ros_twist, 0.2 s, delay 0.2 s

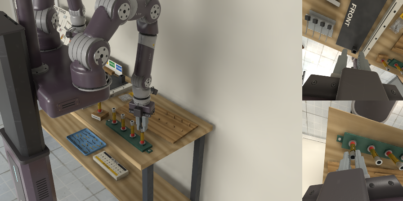R 300 -133 851, 0 0 -100, -50 87 0, 15. L 320 421 982, 0 0 -100, 34 -94 0, 27. Base. Camera -435 -1180 1749, 51 69 -52, 80 -60 0

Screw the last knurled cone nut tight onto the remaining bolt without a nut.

right_twist: {linear: {x: 0.002, y: -0.001, z: 0.000}, angular: {x: 0.04, y: 0.00, z: -0.02}}
right_gripper: {position: 0.030}
left_twist: {linear: {x: 0.000, y: 0.000, z: 0.000}, angular: {x: 0.00, y: 0.00, z: 0.00}}
left_gripper: {position: 0.027}
cmd_vel: {linear: {x: 0.000, y: 0.000}, angular: {z: 0.00}}
